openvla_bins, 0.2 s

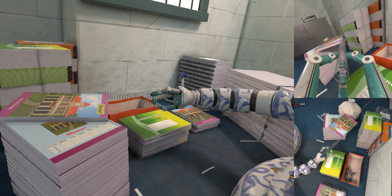R 30 -5 744, -98 -3 -20, -19 52 84, 18, tips 0 -20 146, 15 8 145, -13 7 144. Camera 480, 9 -94 -33

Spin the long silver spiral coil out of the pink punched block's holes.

128 128 128 203 130 144 6 128 128 128 128 128 128 128 128 128
